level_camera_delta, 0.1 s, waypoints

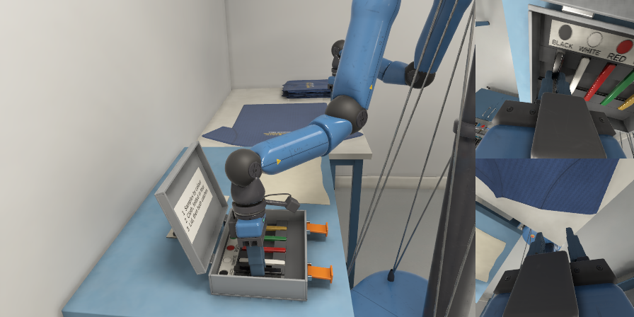R 393 446 1493, 0 100 0, 77 0 64, 45. L 7 532 621, 7 98 -16, 16 15 98, 13. Base. Camera 579, -3 41 91, 100 7 0

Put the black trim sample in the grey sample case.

L502504500501500500494 B500500500
